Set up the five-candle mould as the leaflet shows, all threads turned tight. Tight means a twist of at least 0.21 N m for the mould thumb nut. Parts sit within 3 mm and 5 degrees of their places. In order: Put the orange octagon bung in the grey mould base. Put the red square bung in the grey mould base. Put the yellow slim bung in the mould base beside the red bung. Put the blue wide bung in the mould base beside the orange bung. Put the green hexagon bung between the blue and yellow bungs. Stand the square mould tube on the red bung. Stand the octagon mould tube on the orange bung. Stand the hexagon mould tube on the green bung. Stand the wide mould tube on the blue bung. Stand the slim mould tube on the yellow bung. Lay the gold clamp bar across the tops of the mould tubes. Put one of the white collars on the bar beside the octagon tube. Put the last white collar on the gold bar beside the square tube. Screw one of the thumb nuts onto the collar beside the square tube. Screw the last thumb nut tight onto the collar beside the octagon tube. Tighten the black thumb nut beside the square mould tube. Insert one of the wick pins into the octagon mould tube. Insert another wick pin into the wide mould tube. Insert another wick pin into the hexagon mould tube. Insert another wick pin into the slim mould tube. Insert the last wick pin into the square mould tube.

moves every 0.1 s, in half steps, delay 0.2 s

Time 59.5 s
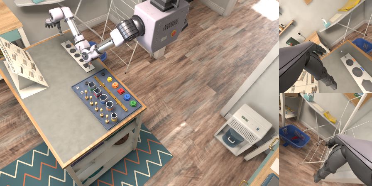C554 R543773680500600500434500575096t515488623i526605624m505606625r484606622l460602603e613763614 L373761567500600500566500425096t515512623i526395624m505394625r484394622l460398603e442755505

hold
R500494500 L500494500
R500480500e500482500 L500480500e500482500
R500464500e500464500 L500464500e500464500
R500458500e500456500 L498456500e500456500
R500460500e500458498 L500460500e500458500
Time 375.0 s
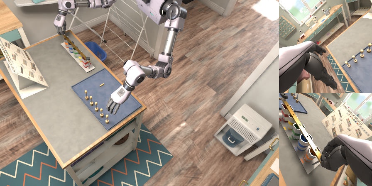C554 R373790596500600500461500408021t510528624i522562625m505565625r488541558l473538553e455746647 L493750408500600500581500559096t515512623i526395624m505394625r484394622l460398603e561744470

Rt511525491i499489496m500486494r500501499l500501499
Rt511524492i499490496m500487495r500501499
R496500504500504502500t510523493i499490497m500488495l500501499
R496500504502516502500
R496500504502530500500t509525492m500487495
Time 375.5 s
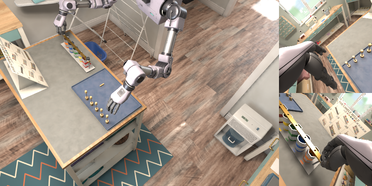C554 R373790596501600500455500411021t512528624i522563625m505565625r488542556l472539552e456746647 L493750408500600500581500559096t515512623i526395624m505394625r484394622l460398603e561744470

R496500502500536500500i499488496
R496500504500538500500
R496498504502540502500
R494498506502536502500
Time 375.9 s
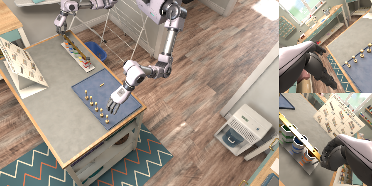C554 R373790596500600500441500419021t513528624i522563625m505565625r488543555l472540551e459749648 L493750408500600500581500559096t515512623i526395624m505394625r484394622l460398603e561744470

R494498508502524502500
Rt501521492i499492497m500485493
Rt499519492
R492498510502502500500
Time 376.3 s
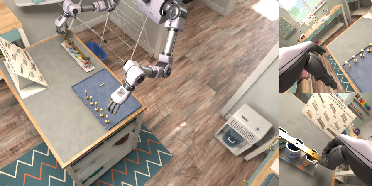C554 R373790595500600499424500435016t520532624i522560625m505566626r488543555l472540551e463752647 L493749407500600500581500559096t515512623i526395624m505394625r484394622l460398603e561744470

hold
R492498512502504500500t499523492i499492497m500484493
R494498512502516502500t499524491
R494498512504530502500i499491497m500483493
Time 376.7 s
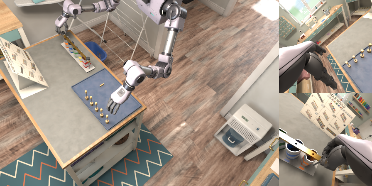C554 R373790595500600499424500435016t519531623i522560624m505565625r488543555l472540551e463752646 L493749407500600500581500559096t515512623i526395624m505394625r484394622l460398603e561744470

R492498512504536500500i499492497
R492498514502538500500t500523491
R492498514502538500500
R493498516504536500500t503522492i500494498m500484494
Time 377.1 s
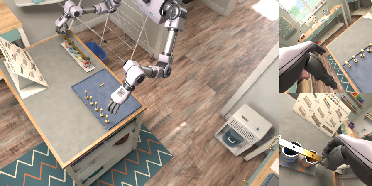C554 R373790594500600499414500449016t516531623i521559624m505567625r488543555l472540551e465754644 L493749407500600500581500559096t515512623i526395624m505394625r484394622l460398603e561744470

R493498516504524502500
R495498516i500495498m500481492
R495498516504504500500t504522492m500482492
R495498516504504500500t504521493
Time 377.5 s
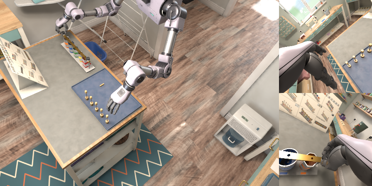C554 R373790594500600498405499469018t514530624i522559624m505567626r488543555l472540551e467757639 L493749407500600500581500559096t515512623i526395624m505394625r484394622l460398603e561744470

hold
R496498514504502500500t503517495i500495499m500486495
R496498514504496500500t501506499i500498500m500495499
R496496514504492500500t500500499i500500499m500501500
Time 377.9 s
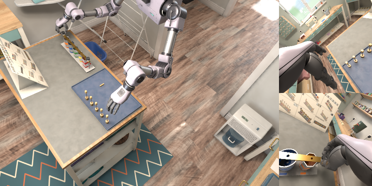C554 R373790595500600499405499470019t514530624i522560624m505567626r488543555l472540551e468757639 L493749407500600500581500559096t515512623i526395624m505394625r484394622l460398603e561744470

Rt500500499i500500499
R496498512502500500500t499500499i500500499
Rt499499500i500499500m500501500
Rt499497501i500501500m500503500
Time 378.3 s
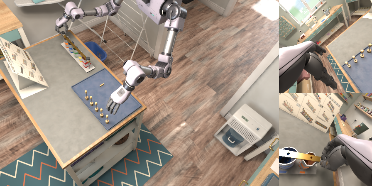C554 R373789595500600500406500466023t515528623i522564625m505569626r488543555l472540551e467756640 L493749408500600500581500559096t515512623i526395624m505394625r484394622l460398603e561744470

Rt500493501i501506500m500506500r500499503l500499502
Rt501493500i501509499m500505499r500499505l500499504
Ri501508500m500502499r500499505l500499504
Rt501498500i500504500m500499499r500499506l500499505
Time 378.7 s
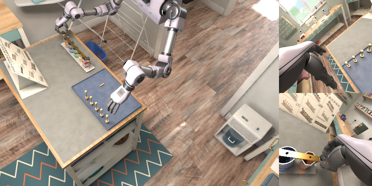C554 R372789596500600500406500466030t514525624i522567625m505572626r488542556l472540551e467756640 L493750408500600500581500559096t515512623i526395624m505394625r484394622l460398603e561744470

Ri500500501m500499500r500499505l500499504
R500500500r500499504l500499503
R500488500l500500502
R500466500l500500501
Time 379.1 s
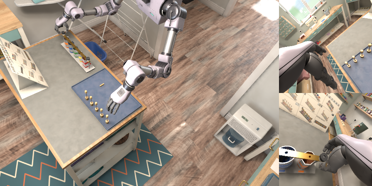C554 R372789597500600500406500466039t515520624i523574625m505574625r489541564l473538557e467756640 L493750408500600500581500559096t515512623i526395624m505394625r484394622l460398603e561744470

R508458500500492500500r500500501
R522472499500478500500
R534488497500470500500
R540496495500466500500
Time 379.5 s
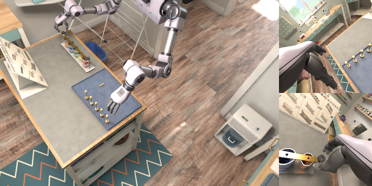C554 R373784596500600500407500464039t515520624i523573626m505574625r489540566l473538559e466755642 L493750408500600500581500559096t515512623i526395624m505394625r484394622l460398603e561744470

R540500495500466500500
R538500497500466498500
R538500497498466498500
R538500497498466500500
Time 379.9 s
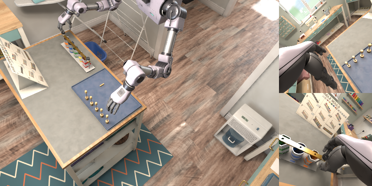C554 R381782595499600501418500442039t515520624i523573626m505574625r489540566l473538559e468752652 L493750408500600500581500559096t515512623i526395624m505394625r484394622l460398603e561744470

R538500497500466498500
R538500497500466498500
R538500497500466500500
R538500497500466500500
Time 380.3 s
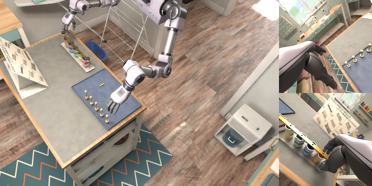C554 R391782594500600501439500421039t515520624i523573626m505574625r489540566l473538559e469747663 L493750408500600500581500559096t515512623i526395624m505394625r484394622l460398603e561744470

R534500497498468498500
R532498497498470498500
R524500499500478498500
R512500498
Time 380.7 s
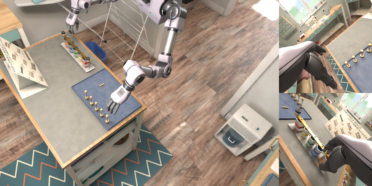C554 R398782594500600500458500409039t515520624i523573626m505574625r489540566l473538559e469743668 L493750408500600500581500559096t515512623i526395624m505394625r484394622l460398603e561744470

R502500500500498500500
hold
hold
hold
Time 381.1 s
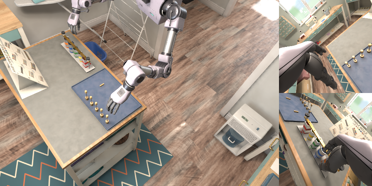C554 R401782594500600500467500406039t515520624i523573626m505574625r489540566l473538559e468741670 L493750408500600500581500559096t515512623i526395624m505394625r484394622l460398603e561744470

B500501501
B499509508
R500500498 B498523521
B496537535
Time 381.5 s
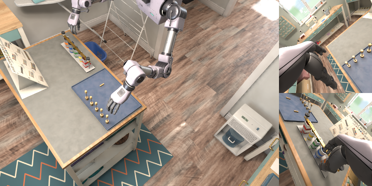C554 R401782593500600500467500405039t515520624i523573626m505574625r489540566l473538559e468741670 L494750407500600500580500559096t515512623i526395624m505394625r484394622l460398603e561744470

B495548545
B494553549
B494555551
B495548545
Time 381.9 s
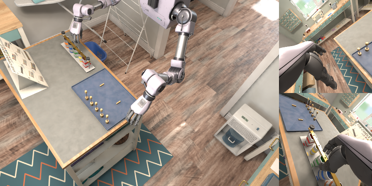C554 R412782564500600500478500402039t515520624i523573626m505574625r489540566l473538559e470742651 L525750390500600500573500568096t515512623i526395624m505394625r484394622l460398603e581744461

B496539537
B497525524
B499510510
hold
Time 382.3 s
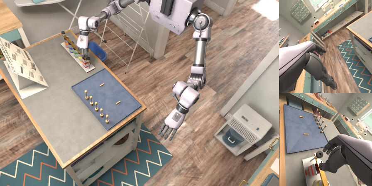C554 R430782531500600500491500400039t515520624i523573626m505574625r489540566l473538559e476742623 L565749373500600500564500577096t515512623i526395624m505394625r484394622l460398603e613744451

hold
hold
hold
hold
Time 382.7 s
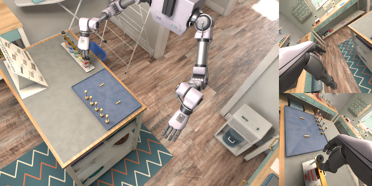C554 R431782530500600500492500400039t515520624i523573626m505574625r489540566l473538559e477742620 L567750373500600500563500577096t515512623i526395624m505394625r484394622l460398603e617744450

R502502498
R502502494500498500500
R502502494
R502500496
R502502498
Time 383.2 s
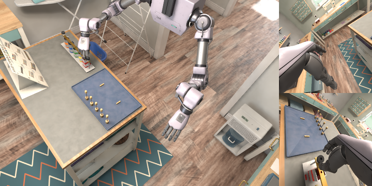C554 R431782529500600500492500400039t515520624i523573626m505574625r489540566l473538559e478742619 L567750373500600500563500577096t515512623i526395624m505394625r484394622l460398603e616744450

hold
R500500500
hold
hold
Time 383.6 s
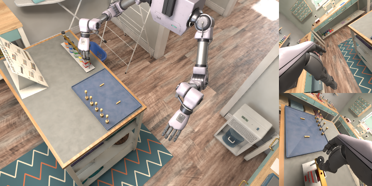C554 R431782528500600500493500400039t515520624i523573626m505574625r489540566l473538559e478743618 L567750373500600500563500577096t515512623i526395624m505394625r484394622l460398603e617744450

hold
hold
R498500502
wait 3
R500516500
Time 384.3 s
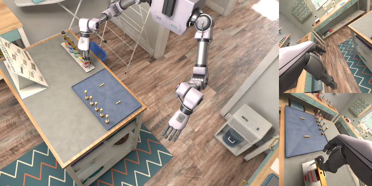C554 R431782529500600500493500400039t515520624i523573626m505574625r489540566l473538559e478743619 L567750373500600500563500577096t515512623i526395624m505394625r484394622l460398603e617744450

R500530502
R502532500500498500500
R500528500
R500516500
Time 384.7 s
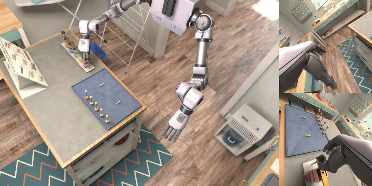C554 R431787529500600500493500400039t515520624i523573626m505574625r489540566l473538559e479745618 L567750373500600500563500577096t515512623i526395624m505394625r484394622l460398603e617744450

hold
R500500500
Rt500501500i500498500m500498500
Rt500505500i499494500m500495500
Rt500508500m500495500
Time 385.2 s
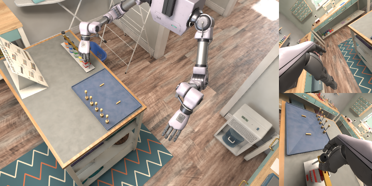C554 R431790529500600500494500400039t515520624i523573626m505574625r489540566l473538559e481747616 L567750373500600500563500577096t515512623i526395624m505394625r484394622l460398603e617744450

Rt500504500i499494500m500495500
Rt500504500i500495500m500495500
Rt500504500m500495500
Rt500499500m500499500
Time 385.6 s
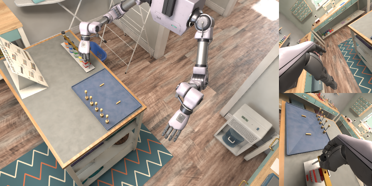C554 R431790529500600500494500400026t515526624i522567626m505567625r489540566l473538559e481747616 L567750373500600500563500577096t515512623i526395624m505394625r484394622l460398603e617744450

Rt501511497i499492498m500495498r500500499l500500499
Rt502523493i499487496m500489495r500500497l500500497
Rt503528490i499485495m500487494
Rt503526491r500500497l500500498
Ri499485495m500487495r500500497l500500498
Rt503524492r500500497l500500498
Rt503523493i499486496m500488496r500500497l500500498
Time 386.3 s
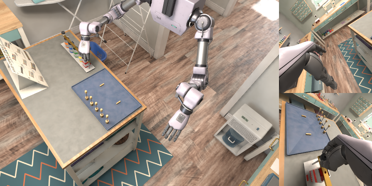C554 R431790529500600500494500400021t515528624i522564626m505565625r489540563l473538556e481747616 L567750373500600500563500577096t515512623i526395624m505394625r484394622l460398603e617744450

Rt503520493i499487496m500490496r500501497l500501498
R498500500500504500500t503522493m500489496l500501498
R498500500500516500500t503526491i499485495m500487495r500501498l500501498
R498500500500528500500t503528489i499483494m500486494r500501498
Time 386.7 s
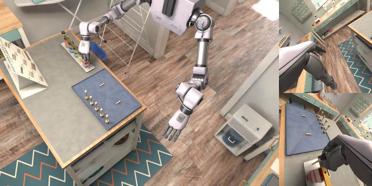C554 R431790529500600500494500400022t515528624i522564626m505565625r489541559l473538554e481747616 L567750373500600500563500577096t515512623i526395624m505394625r484394622l460398603e617744450

R498500502500534500500t504528489l500501499
R496500502500536500500r500501499l500501499
R496500502500536500500t507528490r500501499
R496498502500534502500
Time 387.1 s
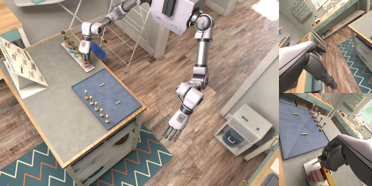C554 R432790529500600500476500403021t513528624i522564626m505565625r488542556l472539552e484749617 L567750373500600500563500577096t515512623i526395624m505394625r484394622l460398603e617744450

R496500502500522502500
hold
Rt506527490i499485494
hold
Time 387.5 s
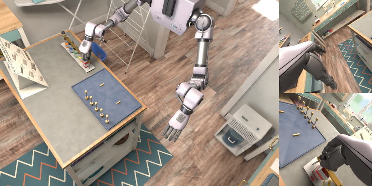C554 R432790528500600499456499410021t514528624i522564626m505565625r488543556l472540551e489753615 L567750373500600500563500577096t515512623i526395624m505394625r484394622l460398603e617744450

R496500502502504500500
R496500502502516500500
R498500502500530500500t506530489i499483495m500485494
R498500502500536500500
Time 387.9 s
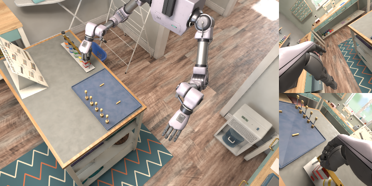C554 R431790528500600500453500412021t514528624i522564625m505565625r488543556l472540551e490753615 L567750373500600500563500577096t515512623i526395624m505394625r484394622l460398603e617744450

R498500502502536500500
R498500502502536500500
R498500504500534500500t506528490m500486494
R498500504500522502500
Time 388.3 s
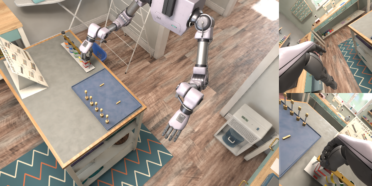C554 R431790528501600500433500426021t514528624i522564626m505565625r488543556l472540551e496758610 L567750373500600500563500577096t515512623i526395624m505394625r484394622l460398603e617744450

Rt506526491i499484495
R498500502502502500500t506525491m500487494
Ri499485495
Rm500488495
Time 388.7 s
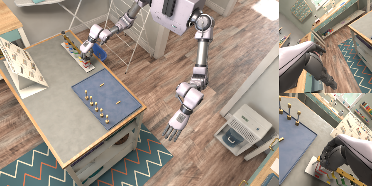C554 R431790528500600499424499435022t515528624i522565626m505565625r488543556l472540551e500761606 L567750373500600500563500577096t515512623i526395624m505394625r484394622l460398603e617744450

R498500504502504500500t505524492
R498500504502516500500
R498500504502528500500
R500500504502534500500
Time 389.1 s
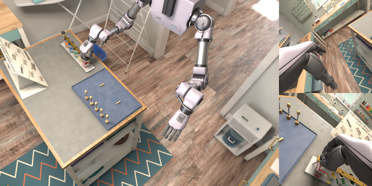C554 R431790528500600500422500437022t516528624i522564626m505565625r488543556l472540551e500762605 L567750373500600500563500577096t515512623i526395624m505394625r484394622l460398603e617744450

R500500504502536500500
R498500506502538500500
R498500506502534500500t503524492m500486494
R500500506502522502500
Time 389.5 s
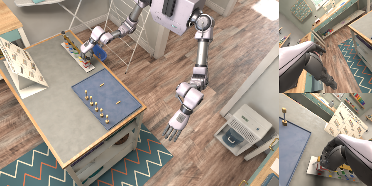C554 R431790528501600499409500458021t516529624i522564626m505566625r488543556l472540551e506765597 L567749372500600500563500577096t515512623i526395624m505394625r484394622l460398603e617744450

hold
hold
R498500508502496500500t503519494i499489496m500489495
R498500508502492500500t501506499i500496499m500496499
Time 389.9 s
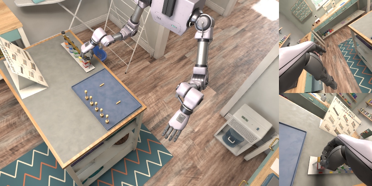C554 R431790528500600499405499470021t515529624i522564626m505566625r488543556l472540551e509767592 L567749372500600500563500577096t515512623i526395624m505394625r484394622l460398603e617744450

R498500508502492500500t500499500i500501500m500501500
R498500506502490500500
R500500506502490500500i500500499m500501500
R500500504500486500500t499500500i500500499m500501500
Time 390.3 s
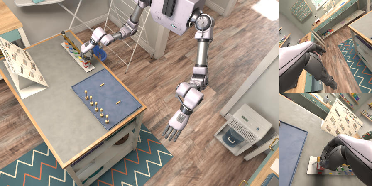C554 R431789528500600500406500465025t516527624i522566626m505567626r488543556l472540551e508767593 L567749373500600500563500577096t515512623i526395624m505394625r484394622l460398603e617744450

R500500502500470498500t499498500i500501500m500503500
R500500502500452498500t499494500i501506500m500506500r500499503l500499502
R500500500500434500500t500495500m500504500r500499505l500499504
R500500500500418500500t500497500m500501500r500499505l500499504
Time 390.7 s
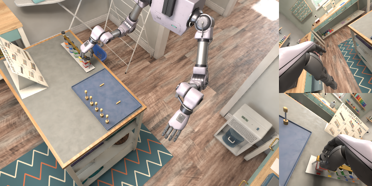C554 R431789529500600500414500449029t515525624i522569626m505570626r488543556l472540551e505765599 L567750373500600500563500577096t515512623i526395624m505394625r484394622l460398603e617744450

R500500500498410500500i500500499r500499505l500499505
R500498500498410498500t500503500i500497500m500497500r500498506l500499505
R500498500498426498500t500506500i499494500m500494500
R500498500498440498500t500505500i499491500m500494500
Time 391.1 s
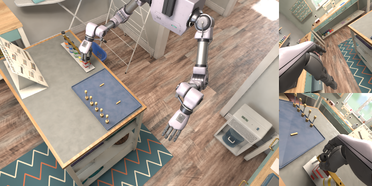C554 R431790529500600501466501406035t515522624i523572625m505571626r489541564l473538558e487751616 L567750373500600500563500577096t515512623i526395624m505394625r484394622l460398603e617744450

R500500500498466498500t500504500i499495500m500494500
Rt500504500i500500499m500499499
Rt500506498i500496499m500496498
R502500500500500500500t502518494i499490497m500491496r500500498l500500498
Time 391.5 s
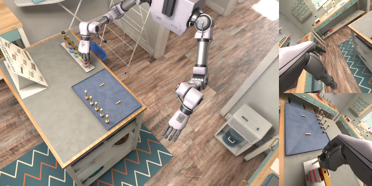C554 R431790529500600500493500400025t515526625i522567626m505566626r489540566l473538559e481747616 L567750373500600500563500577096t515512623i526395624m505394625r484394622l460398603e617744450

Rt503528489i499483495m500485494r500500497
R500498500500502500500t503530488i499483494m500484493r500500497l500500497
R500498500500514500500r500500497
R500498500500528500500i499483495r500500497l500500498
R500498500500536500500t505530488r500500497l500500498
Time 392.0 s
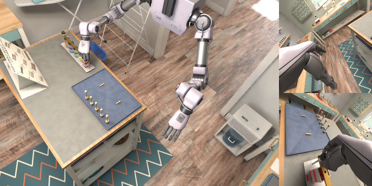C554 R431790529500600500493500400022t514529624i522566625m505565625r489540563l473538557e481747616 L567750373500600500563500577096t515512623i526395624m505394625r484394622l460398603e617744450

R498498500500536500500t507530488i499484495r500500497l500500498
R498498500500536502500
R496498500502532502500t508530488r500501498l500501498
R496498500500520500500
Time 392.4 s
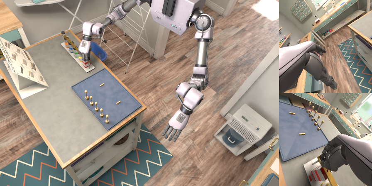C554 R431790529501600500469500405021t512529624i522565625m505566625r489540559l473538555e486750617 L567750373500600500563500577096t515512623i526395624m505394625r484394622l460398603e617744450

R496498502500508500500
Rt510530488i499486495r500501499l500501498
hold
R496498502502502502500
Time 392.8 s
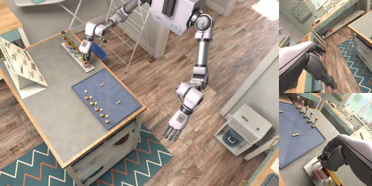C554 R432790529501600499455500411021t511529624i522564625m505566625r488541558l473539553e489753615 L567750373500600500563500577096t515512623i526395624m505394625r484394622l460398603e617744450

R496498502502516502500r500501499l500501499
R496498502500530500500
R498498502500534500500
R498498502500536500500
